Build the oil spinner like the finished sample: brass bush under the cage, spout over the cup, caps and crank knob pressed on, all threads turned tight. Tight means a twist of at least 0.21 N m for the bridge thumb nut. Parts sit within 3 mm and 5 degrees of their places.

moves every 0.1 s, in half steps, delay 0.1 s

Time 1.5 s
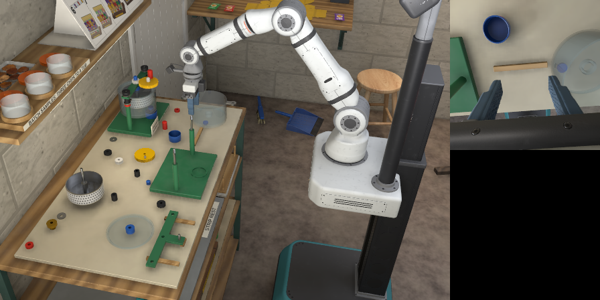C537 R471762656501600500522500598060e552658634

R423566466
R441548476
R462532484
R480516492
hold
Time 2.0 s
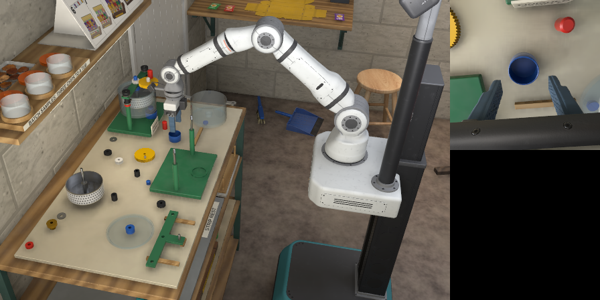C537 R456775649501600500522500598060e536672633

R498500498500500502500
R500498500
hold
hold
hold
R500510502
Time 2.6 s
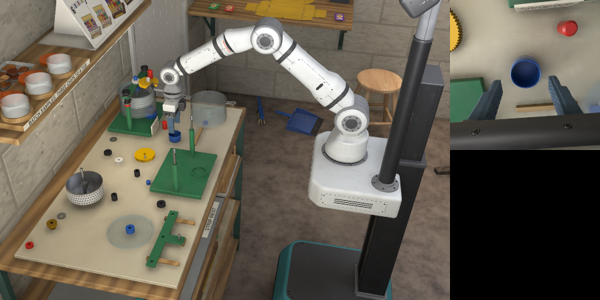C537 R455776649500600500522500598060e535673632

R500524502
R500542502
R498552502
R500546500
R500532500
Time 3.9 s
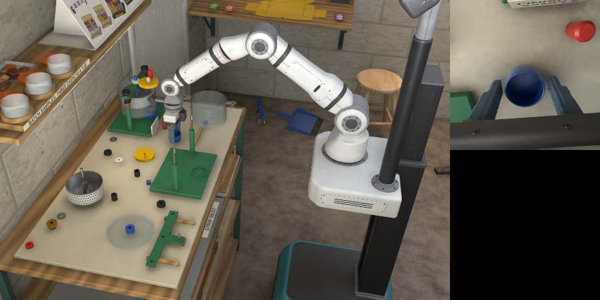C537 R455787649500600500522500598060e532678633

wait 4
R500500500500500500494
hold
hold
R500492500
R500480498
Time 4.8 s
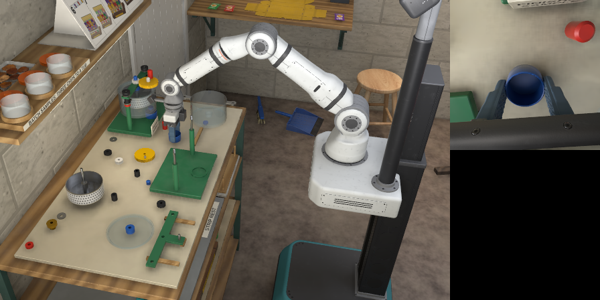C537 R455787649500600500522500598047e532678633

R499464486
R497450468
R492446446
R492450428
R496456409
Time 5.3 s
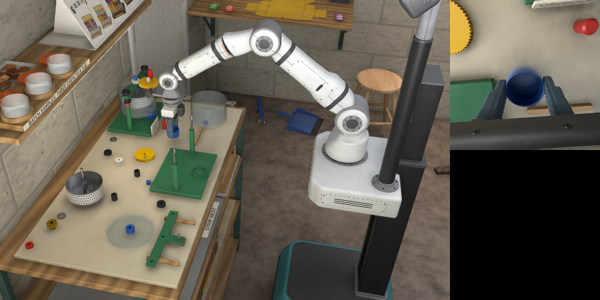C537 R454777642500600500522500598047e534673630

R504452392498500500500
R517448385
R533446386
R548452395
R555462409
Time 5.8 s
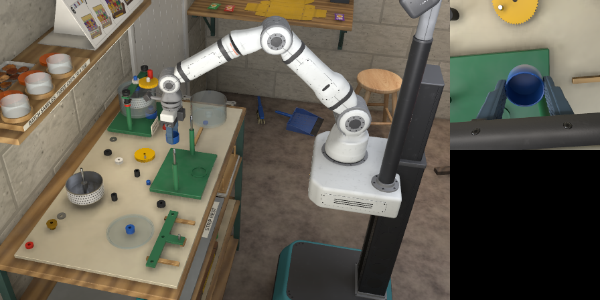C537 R458765615500600500522500598047e540666617

R562484422
R569514433
R571542443
R565558454
R550556468
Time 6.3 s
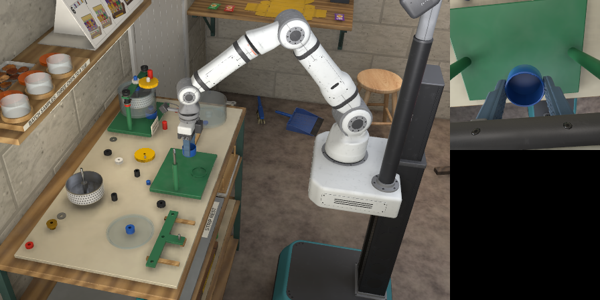C537 R474766597500600500522500598047e551657609

R532542480
R518522490
R507508496
R502502500
R500500500
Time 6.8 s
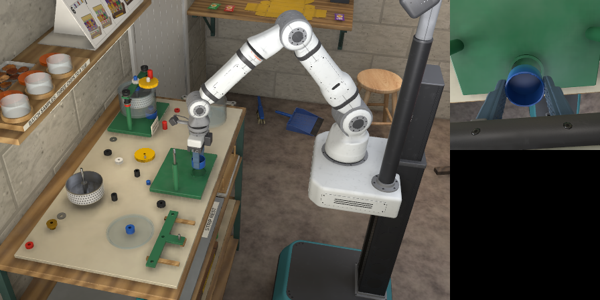C537 R481774593500600500522500598047e552656606

hold
R500502500
R500512502
R500526502
R502534502
R502534502
R500526502
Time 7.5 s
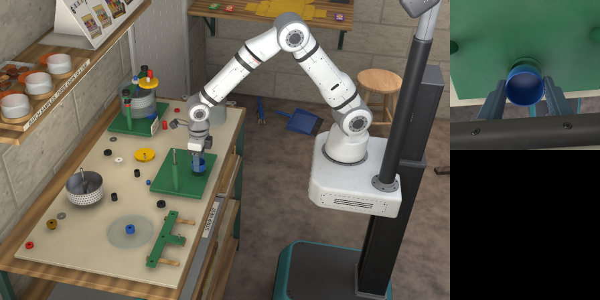C537 R481779594500600500522500598047e550658606

R500520502
R500510500
hold
hold
R500502500500500500510
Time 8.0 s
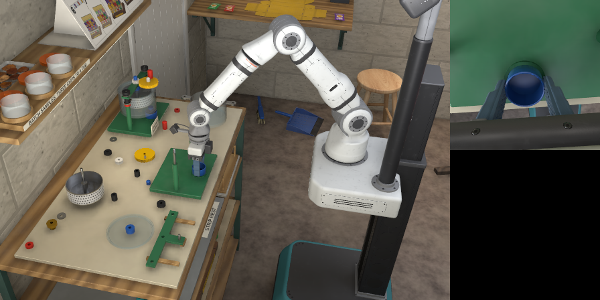C537 R481783594500600500522500598047e548660606

hold
hold
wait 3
R500498500
hold
R500490500
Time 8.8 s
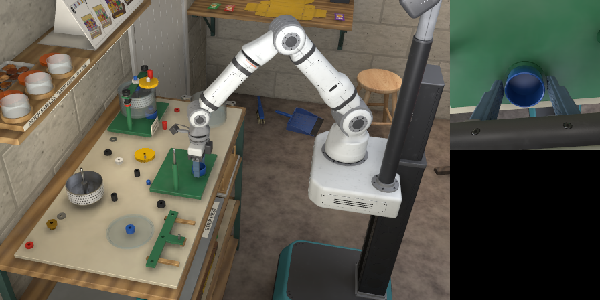C537 R481783594500600500522500598057e548660606

R502480500
R504462507
R506444519
R509436539500502500500
R516440560
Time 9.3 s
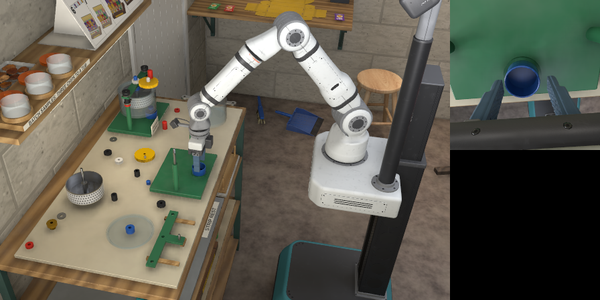C537 R481776595500600500522500598057e552657607

R518442580500504500500
R515436595
R509430605502504500500
R502430608502504500500
R491442613
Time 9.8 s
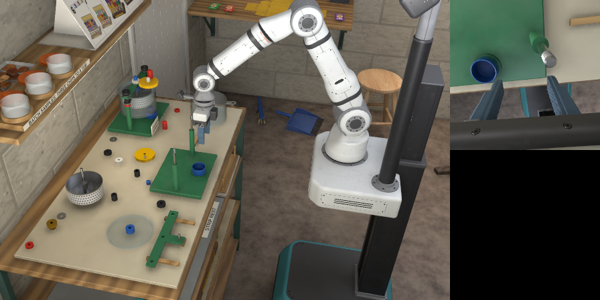C537 R485760616500600500525500597057e562649616

R480464617500504498500
R468490622500506498500
R460512622
R453524619502504502500
R450528616502504502500
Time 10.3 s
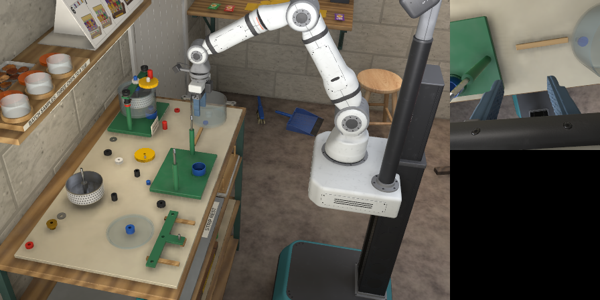C537 R479753645500600499528501596057e560651628

R446528615502504500500
R444530613502504500500
R442530614502506500500
R442528614
R445534611500504502500
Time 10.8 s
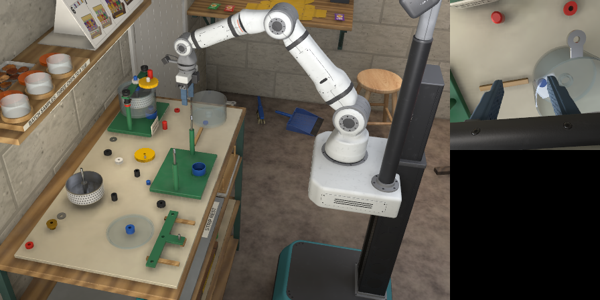C537 R465760674501600500532500595057e545666643

R451546608500504502500
R460558593500504502500
R472568568
R484564538
R493548516502502502500
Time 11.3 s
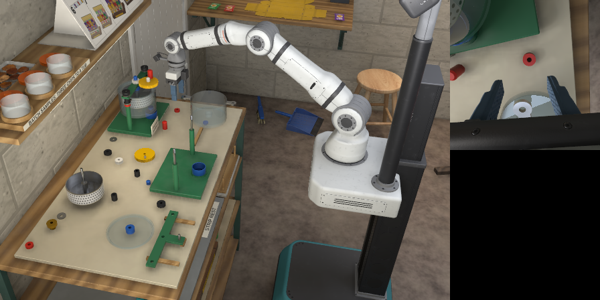C537 R454772699500600499535501594057e534688658

R498528502
hold
hold
R500498500
hold
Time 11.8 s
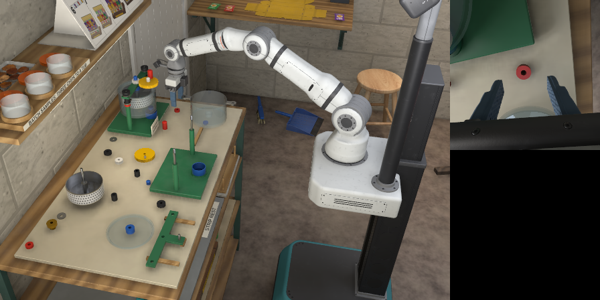C537 R453779701500600500535500593057e532692659

R500500500500500500479
R500508498
R498520498
R498536498
R498546498
R500542498
R500528500
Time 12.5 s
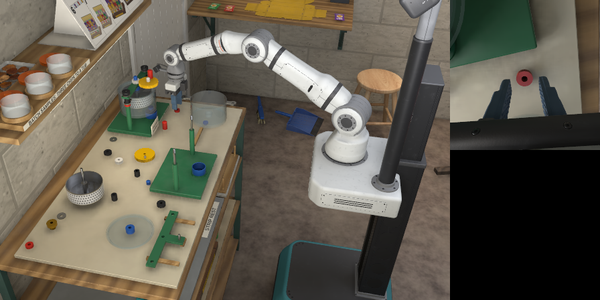C537 R453786700500600500536500593036e530695660

R500516500
hold
R500502500
hold
hold
R502500500500500500482
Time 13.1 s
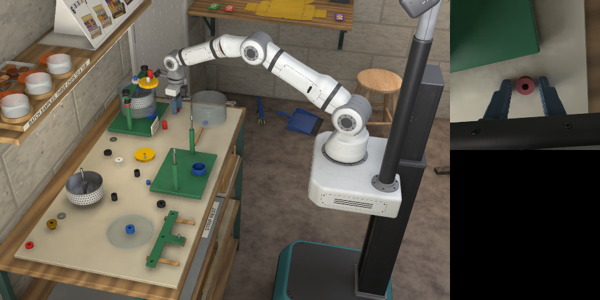C537 R453790700500600500536500593036e530697660

hold
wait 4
R500498500500500500493
R500498500500500500504
hold
R500500500
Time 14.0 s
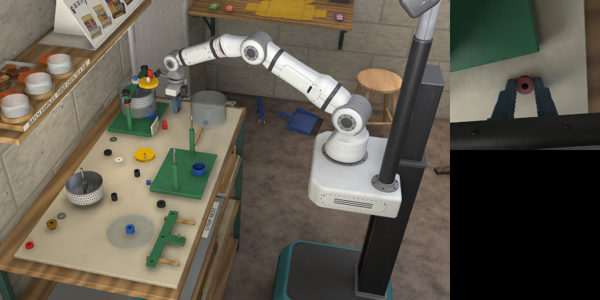C537 R453790700500600500536500593023e530697660

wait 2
R500492500
R500482500
R500460500
R502436500
R503412495
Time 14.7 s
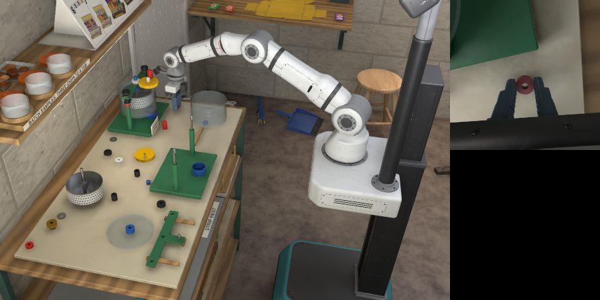C537 R453785700500600500536500593023e530695660

R505398487
R509404467500498500500
R515424441500496498500
R522444417500496498500
R526454398500496500500
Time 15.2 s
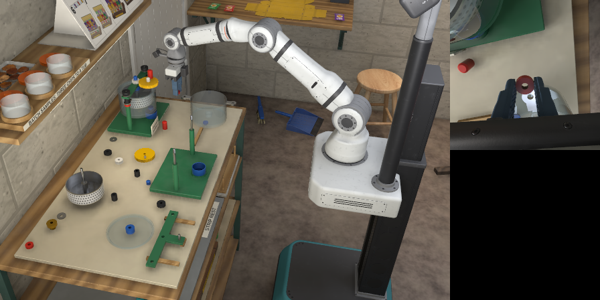C537 R455763692500600500534500594023e536682654

R530456389500494500500
R531454384498494500500
R531454384498494498500
R529454385498494500500
R531456384500494500500
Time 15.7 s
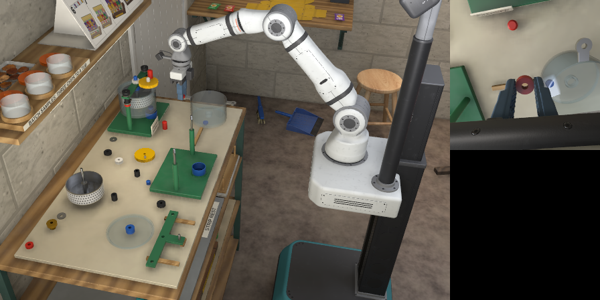C537 R463752664500600500529500596023e546664639

R531454384500494500500
R531456384500494498500
R529456385498494498500
R527458393498494498500
R526462406
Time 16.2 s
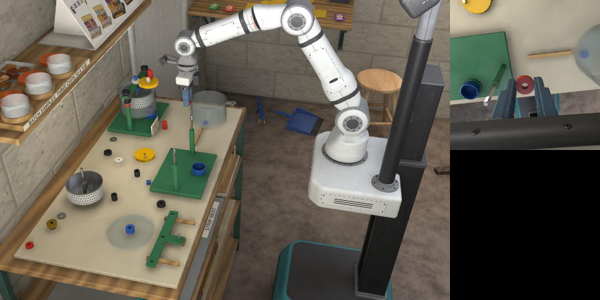C537 R470741635500600500524500597023e557653625

R519472428500496500500
R514482452
R507490476
R502494491
hold
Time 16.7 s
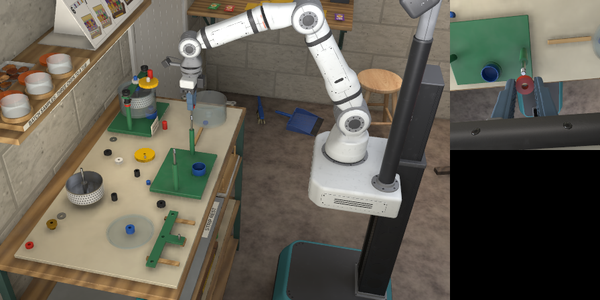C537 R474735621500600500522500598023e563649618

R500500500
hold
R500502500
R500510500
R500522500
R500532498
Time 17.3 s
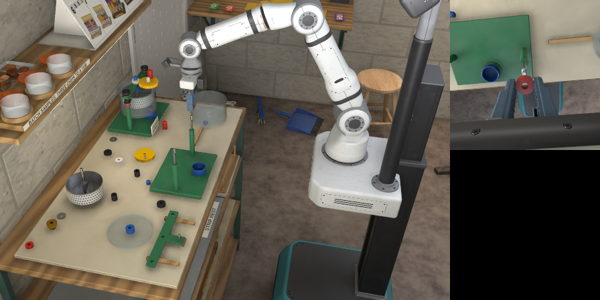C537 R474737621500600500522500598023e563649618

R500536498
R500532498
R500524500
R500520500
R500520500
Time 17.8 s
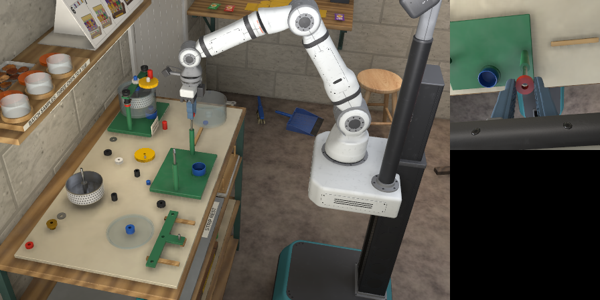C537 R474744621500600500522500598023e560650618

R500520500
R500516500
hold
hold
R500500500
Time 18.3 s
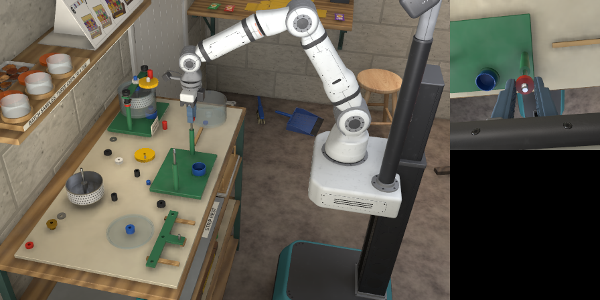C537 R474748621500600500522500597023e559651618

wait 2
R502510500
R502520500
R500534500
R500540500
R500538500
R500528500
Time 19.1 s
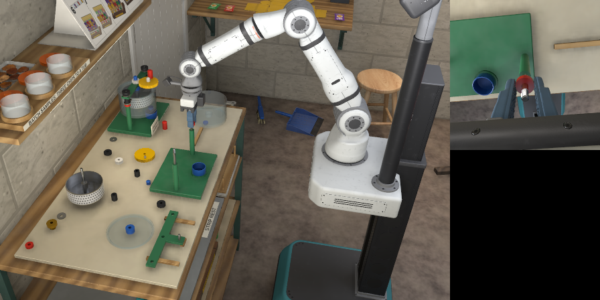C537 R474754621500600500522500598023e557652618

R502516500
R500508500
R500502500
hold
hold
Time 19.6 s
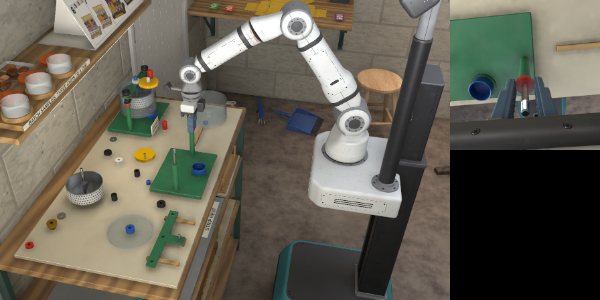C537 R474758621500600500522500597023e555654618

hold
R500498500500500500510
hold
hold
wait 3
R500494500
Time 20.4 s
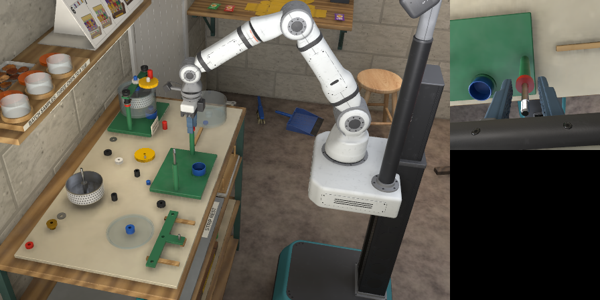C537 R474758621500600500522500597033e555654618

R500486500
R502468500
R502450500
R502428500
R500410500
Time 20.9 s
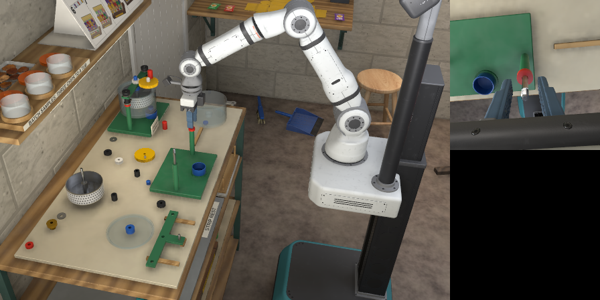C537 R474751621500600500522500597033e557652618

R502406502
R500416502
R500438500
R500460500
R502478500
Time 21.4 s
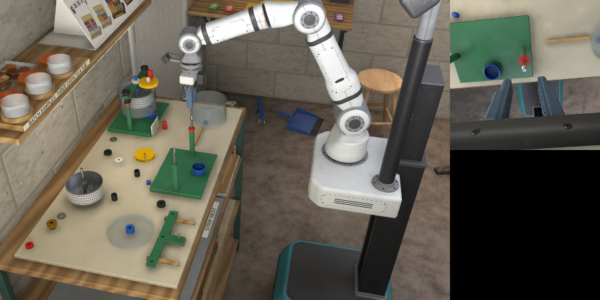C537 R474731621500600500522500598033e564648618

hold
hold
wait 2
B500500504
B499500511
B498500521
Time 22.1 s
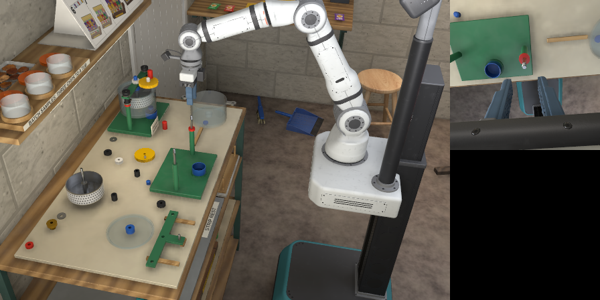C537 R474729621500600500522500598033e565648618

R502498498 B498500532
B498501543
B497501554
R500500498 B496501564
B496502573
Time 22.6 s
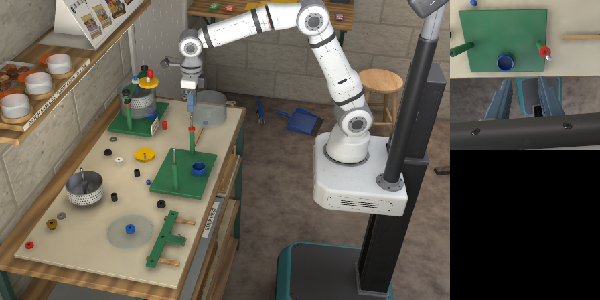C537 R475729608500600500513500599033e566648614

B496504583
R500502498 B496504593
B496505600
B495507605
R498500498500498500500 B494508610
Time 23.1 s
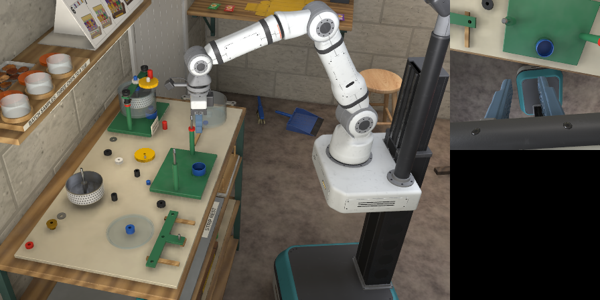C537 R483729576500600500492500600033e569648603

B494509616
B495512620
R500502498 B496513624
B496515626
B498517627
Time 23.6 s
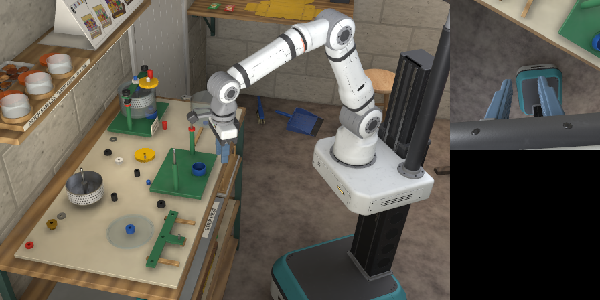C537 R504729539500600500462500593033e578648590

R501500498 B500520623
B500520619
B498519616
B501524605
B501527589
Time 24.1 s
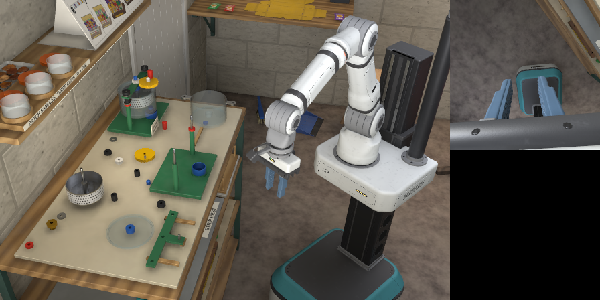C537 R540728503500600500432500574033e592648576

R497506494 B496523583
R495492515 B495525583
B496529577
B495529576
B495529574
